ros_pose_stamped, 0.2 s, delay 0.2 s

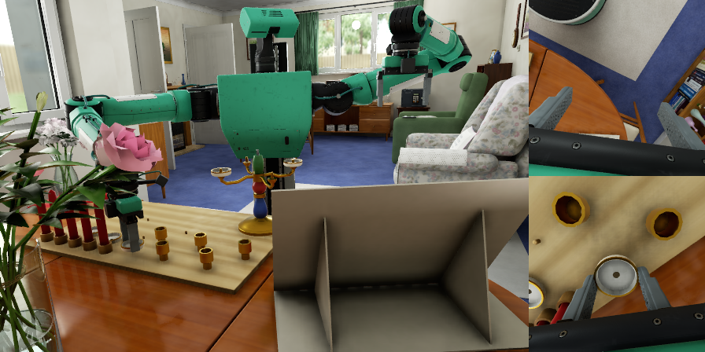R 640 -290 54, 0 -1 -100, 75 66 0, 52. L 352 406 344, 0 0 -100, 0 100 0, 110. Base. Camera 1427 134 427, -96 -11 -26, -10 99 -5
right_pose: {position: {x: 0.6396, y: -0.2898, z: 0.0536}, orientation: {x: 0.410, y: 0.912, z: -0.003, w: 0.002}}
right_gripper: {position: 0.0524}
left_pose: {position: {x: 0.3522, y: 0.4055, z: 0.3441}, orientation: {x: 0.000, y: -1.000, z: 0.000, w: 0.001}}
left_gripper: {position: 0.1100}
base: {forward: 0.0000, left: 0.0000, turn_left: 0.000}

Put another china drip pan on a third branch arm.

right_pose: {position: {x: 0.6239, y: -0.2205, z: 0.1139}, orientation: {x: 0.410, y: 0.912, z: -0.003, w: 0.001}}
right_gripper: {position: 0.0404}
left_pose: {position: {x: 0.3521, y: 0.4060, z: 0.3439}, orientation: {x: 0.000, y: -1.000, z: 0.001, w: 0.001}}
